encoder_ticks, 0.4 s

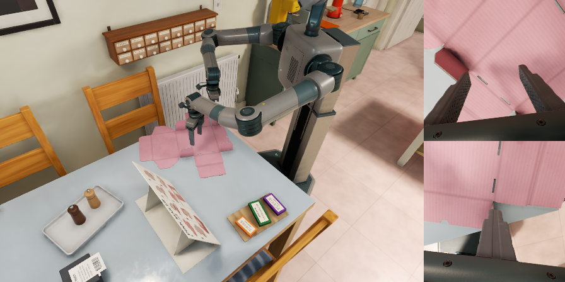R joints 78 34 -97 116 -105 82 -94, 510 -117 108, 1 2 -100, -3 -100 -2, 0. L joints 80 20 -97 84 83 -77 27, 646 65 91, -2 -4 -100, -61 -79 4, 82. Torso joints 756. Base. Camera 835 1104 1100, -19 -69 -70, -97 24 2
2937,2430,949,3369,848,2977,976,0,2954,2280,948,3001,2990,1169,2353,82,756,0,0,2048

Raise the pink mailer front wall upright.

2909,2427,915,3513,790,3006,1128,0,2964,2260,912,3041,2980,1183,2203,101,756,0,0,2048
